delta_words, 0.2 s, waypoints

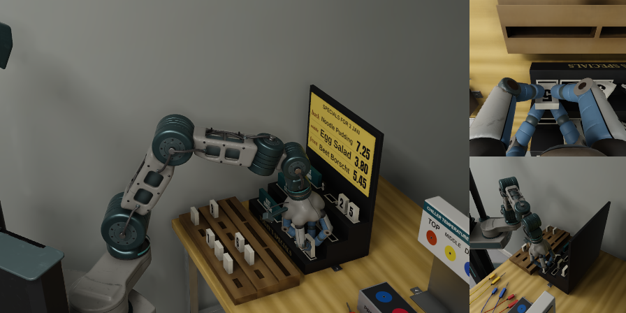R 197 1017 1359, 21 97 10, 33 -17 93, 20, tips 0 -20 156, 20 0 156, 0 18 156, -19 0 155. Base. Camera 1101, 0 49 87, 100 0 0

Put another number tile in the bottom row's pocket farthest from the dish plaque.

R down 5 tipleft 1 close 15t500505498i490500495m502492497r507500497 B500500500
